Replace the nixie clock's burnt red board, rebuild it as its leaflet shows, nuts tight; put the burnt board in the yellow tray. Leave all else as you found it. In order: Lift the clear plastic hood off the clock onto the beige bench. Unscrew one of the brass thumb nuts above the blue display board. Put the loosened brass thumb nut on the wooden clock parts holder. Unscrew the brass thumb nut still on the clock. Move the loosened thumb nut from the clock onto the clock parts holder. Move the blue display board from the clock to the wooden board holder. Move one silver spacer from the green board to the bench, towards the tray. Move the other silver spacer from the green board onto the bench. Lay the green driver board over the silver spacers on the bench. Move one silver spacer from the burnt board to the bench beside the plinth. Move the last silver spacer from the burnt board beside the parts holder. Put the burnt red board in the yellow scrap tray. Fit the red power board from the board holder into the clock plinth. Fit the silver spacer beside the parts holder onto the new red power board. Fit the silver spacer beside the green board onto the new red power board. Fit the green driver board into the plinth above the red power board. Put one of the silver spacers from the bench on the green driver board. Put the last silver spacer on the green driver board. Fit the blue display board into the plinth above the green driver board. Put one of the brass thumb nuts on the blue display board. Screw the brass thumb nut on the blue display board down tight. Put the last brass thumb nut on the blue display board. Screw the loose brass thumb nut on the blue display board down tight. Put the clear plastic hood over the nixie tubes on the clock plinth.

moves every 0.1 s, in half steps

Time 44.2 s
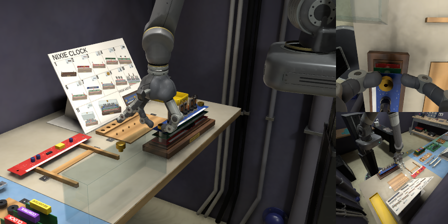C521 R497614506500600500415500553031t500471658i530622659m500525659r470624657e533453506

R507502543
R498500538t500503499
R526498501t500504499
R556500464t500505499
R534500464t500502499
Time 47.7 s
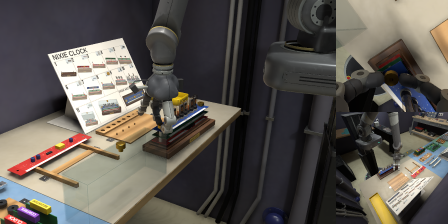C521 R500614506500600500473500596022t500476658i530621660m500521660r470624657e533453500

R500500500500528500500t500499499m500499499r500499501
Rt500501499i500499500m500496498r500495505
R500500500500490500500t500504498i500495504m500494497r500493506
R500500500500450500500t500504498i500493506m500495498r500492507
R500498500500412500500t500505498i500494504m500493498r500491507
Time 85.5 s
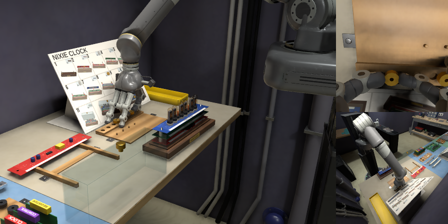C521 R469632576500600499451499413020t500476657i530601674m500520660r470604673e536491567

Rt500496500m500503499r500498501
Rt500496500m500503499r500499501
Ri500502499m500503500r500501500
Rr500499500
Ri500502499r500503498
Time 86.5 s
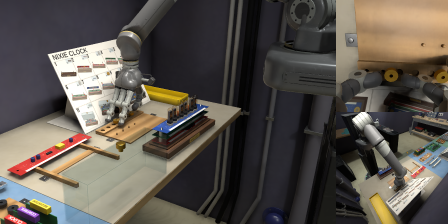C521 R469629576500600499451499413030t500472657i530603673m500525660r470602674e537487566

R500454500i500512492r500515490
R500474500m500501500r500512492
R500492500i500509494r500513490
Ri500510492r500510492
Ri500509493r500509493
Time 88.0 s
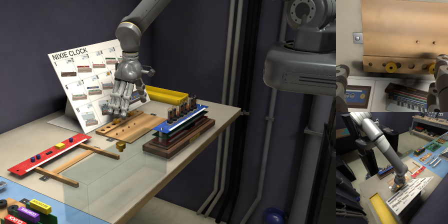C521 R469621576500600500451500413152t500409676i530589681m500590678r470589681e538483565

R518482486500516500500t500511500i500490497m500488500r500490497
R533466472500532500500t500511500m500489500
R551450455500548500500t500510499i500494497m500490499r500494497e531430475
R562440447498558500500t500508499i500490499m500489499r500491499e538416466
R567436443498562502500t500507500i500488500m500489500r500489500e540412452
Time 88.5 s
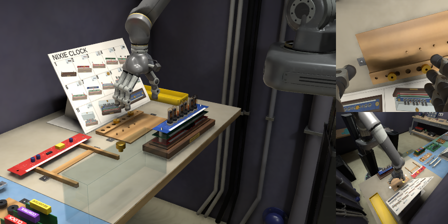C521 R480611567499600500424499435127t500422676i530575678m500573678r470575678e545467559

R565436443498564500500t500507500i500487500m500488500r500488500
R565436443498562500500t500507500i500488500m500487500r500488500
R567438443498562500500t500507500i500488500m500488500r500488500
R571450439498566500500t500508499i500488500m500488500r500488500
R574464436498570500500t500509499i500488500m500488500r500488500
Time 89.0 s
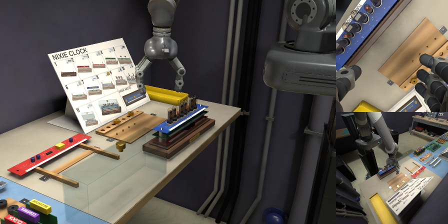C521 R498594551497600500400497493099t500432676i530555678m500555678r470556678e557445540

R576488434498574500500t500510500i500488500m500488500r500488500
R574508436500572500500t500510500i500495500m500495500r500495500
R562514447500560500500t500511500i500495500m500495500r500495500
R545512461500544500500t500511500r500496500
R524508481498524498500t500512500i500497500
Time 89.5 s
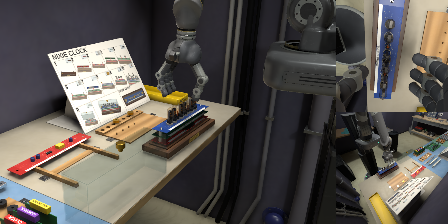C521 R516594535496600502414495551073t500447676i530544678m500543678r470545678e561437524

R507502495t500502500i500498500m500498500
Rt500502500m500499500
Rt500501500r500499500
R500504500t500503500
R500526500t500504500i500498500m500498500r500498500
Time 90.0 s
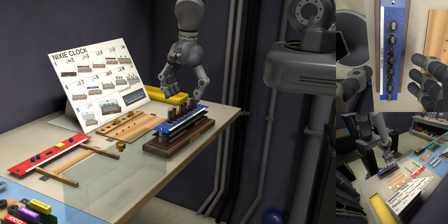C521 R517595534497600502416497553066t500452676i530543678m500542678r470543678e561437524

R500550498t500509499i500495500m500496500r500495500
R498568498t500502500i500499500m500499500r500499500
R500574498i500502500m500502500r500501500
R500558500
R500534500502500502500r500502500
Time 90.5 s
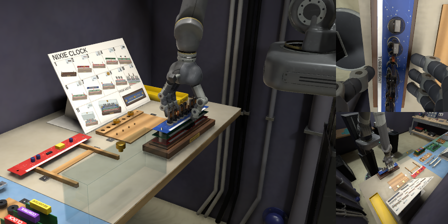C521 R517612534498600501415497553062t500456676i530542678m500542678r470541678e545448527

R502514500
hold
hold
Rt500504500i500496500m500496500r500496500
Rt500505500i500495500m500495500r500495500
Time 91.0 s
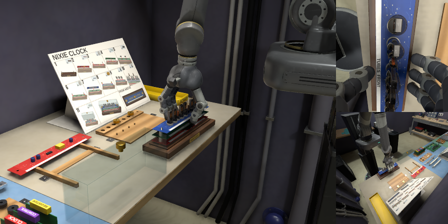C521 R517614534497600502415496553060t500457676i530541678m500541678r470541678e543449527

Rt500505500i500495500m500495500r500495500
Rt500505500i500495500m500495500r500495500
Rt500501500i500495500m500495500r500495500
Rt500504500i500499500m500498500r500498500
Rt500512497i500496499m500496499r500496499
Rt500520495i500493498m500493498r500493498
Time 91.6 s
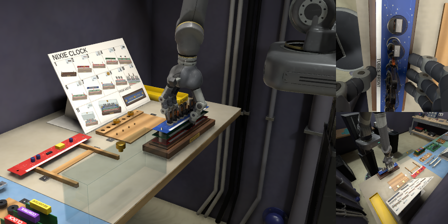C521 R517614534497600502415496553051t500461676i530536678m500536678r470536678e543449527

Rt500521494i500491498m500491498r500491498
R500500500i500489498m500489498r500489498
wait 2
R500488500
R500474500
R500454500
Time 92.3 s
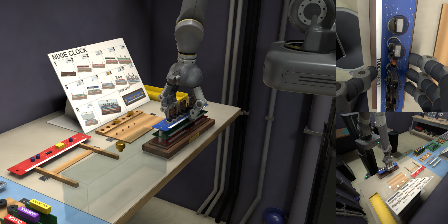C521 R517612534497600502415496553050t500462675i530536678m500536678r470536678e545447526

R493442493
R465448474
R437464453
R422482439500498498500e479506475
R419494437e464516476
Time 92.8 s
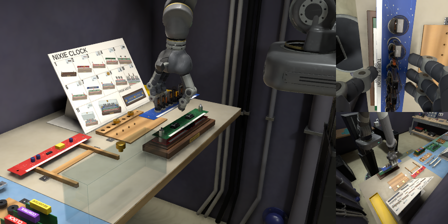C521 R505600525497600502415496553050t500462675i530536678m500536678r470536678e550442520

R420508439500498500500e453526473
R420520439e447534472
R420526439498498502500e445538470
R422526441e447540470
R424526441500498502500e449544470
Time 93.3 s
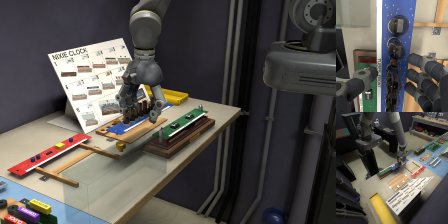C521 R483605508498600502414497552050t500462675i530536678m500536678r470536678e535451512

R422526439
R422526439500498502500
R422526441
R422526441500498502500
R422526441500496502500
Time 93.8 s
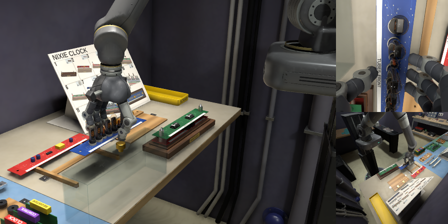C521 R461613491497600502414497550050t500462675i530536678m500536678r470536678e522466503

R426532441
R433542448
R459556469
R485562488
R498548500
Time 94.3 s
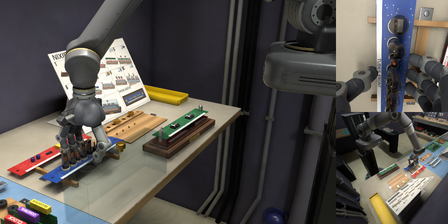C521 R446627480498600502413497549050t500462675i530536678m500536678r470536678e512484496

R500528502t500515496i500492498m500491498r500491498
R500512502t500505499i500497499m500497499r500497499
Rt500499500i500501500m500501500r500501500
Rt500498500i500502500m500502500r500502500
Rt500497500i500503500m500503500r500503500
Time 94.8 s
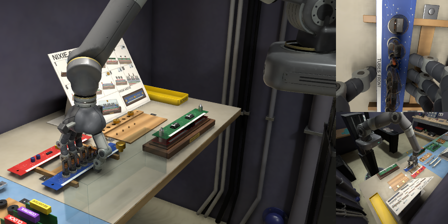C521 R446630480497600502413496549054t500460676i530538678m500538678r470538678e511486495

Rt500496500i500504500m500504500r500504500
Rt500495500i500504500m500504500r500504500
Rt500495500
Rt500495500
hold
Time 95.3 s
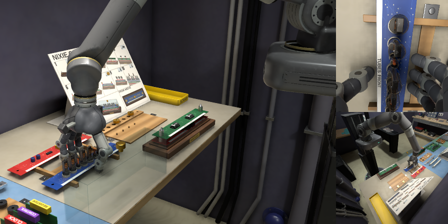C521 R446630480497600502413496549064t500455675i530542678m500542678r470542678e511486496

Rt500496501
hold
Rt500498501
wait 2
R500474500t500500501
R500446500t500503500i500496500m500496500r500496500
R500418500t500512499i500488500m500488500r500488500
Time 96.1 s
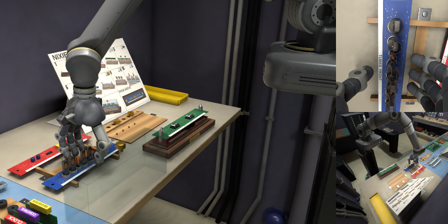C521 R447622480497600502413496549062t500455676i530540678m500540678r470540678e513482496

R502404500t500512499m500488500r500488500
R502398502t500512500i500488500m500488500r500488500
R509406511t500512500i500489500m500489500r500489500e536440518
R534440534t500512500i500495500m500495500r500495500
R560478557t500505500i500495500m500495500r500495500
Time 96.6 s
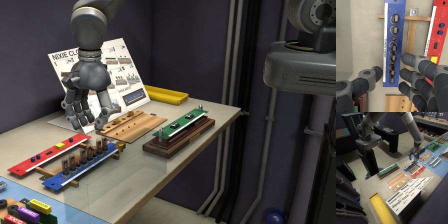C521 R452600485496600502413496549028t500473676i530525678m500524678r470524678e523464500

R573500568502502500500i500500501m500499500r500499500
R575506571t500504498i500497499m500497499r500496499
R575508569t500503500i500498500m500499500r500499500
R575508569500500500500t500505498i500497499m500498499r500498499
R575508569t500509498i500495499m500495499r500496499
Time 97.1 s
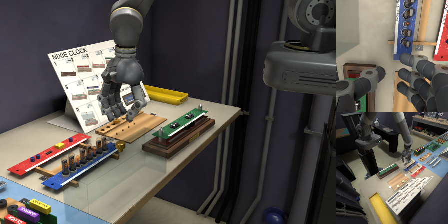C521 R473602504495600503413494550021t500477675i530521678m500521677r470521677e533453509

R575508569502502500500t500500501i500500501m500500501r500501500
R575508571i500501501
R575508571502502500500m500502501r500502501
R575508569i500501500m500501500
R575508569
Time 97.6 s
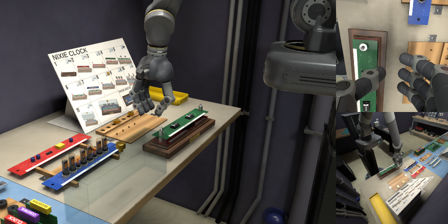C521 R492604522494600504414493551021t500477676i530521678m500522678r470522678e541447517

R575508569500502502500t500499500
R575510571502502502500
R575508571
R573508568
R575508569500502500500
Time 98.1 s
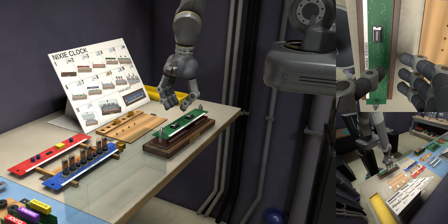C521 R515607543492600504415491552022t500476676i530522678m500522678r470522678e550444529

R575508569
R573508568502502500500
R569508566
R559506553502502500500
R542504539
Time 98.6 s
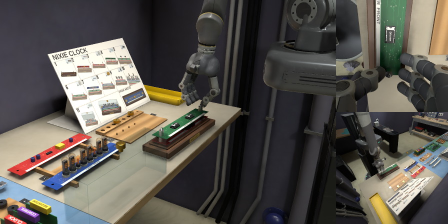C521 R533609560491599505416490553022t500476676i530522678m500522678r470522678e560444542

R522502521
R506500505500500500500
hold
R500500500
R500502500
R500514500
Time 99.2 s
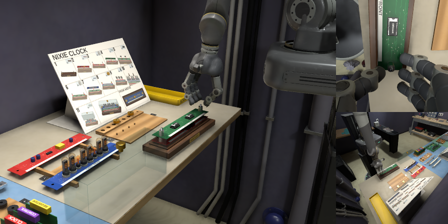C521 R535609562491599505416490553022t500476676i530522678m500522678r470522678e561445545

R500524500
R500526500
R500520502
hold
R500502500
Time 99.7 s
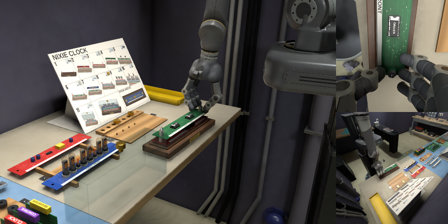C521 R535615562491599505416490553022t500476676i530522678m500522678r470522678e556449547

Rt500504500i500495500m500495500r500496500
Rt500505500r500495500
Rt500505500i500494500m500495500r500495500
Rt500501500i500499500m500499500r500499500
Rt500503499i500498499m500498499r500499499
